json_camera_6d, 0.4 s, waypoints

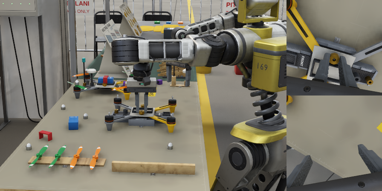R 155 -63 2077, -1 96 29, -71 -21 67, 96. L -6 53 1799, 0 96 28, -100 0 1, 19. Base. Camera 619, 0 -96 -28
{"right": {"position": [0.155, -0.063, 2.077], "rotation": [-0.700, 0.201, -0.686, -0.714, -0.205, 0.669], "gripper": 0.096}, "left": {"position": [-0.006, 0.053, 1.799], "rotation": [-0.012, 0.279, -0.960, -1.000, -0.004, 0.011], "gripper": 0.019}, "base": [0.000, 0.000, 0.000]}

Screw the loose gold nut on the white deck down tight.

{"right": {"position": [0.155, -0.063, 2.076], "rotation": [-0.700, 0.201, -0.686, -0.714, -0.205, 0.669], "gripper": 0.096}, "left": {"position": [-0.006, 0.053, 1.799], "rotation": [-0.020, 0.279, -0.960, -1.000, -0.007, 0.019], "gripper": 0.034}, "base": [0.000, 0.000, 0.000]}
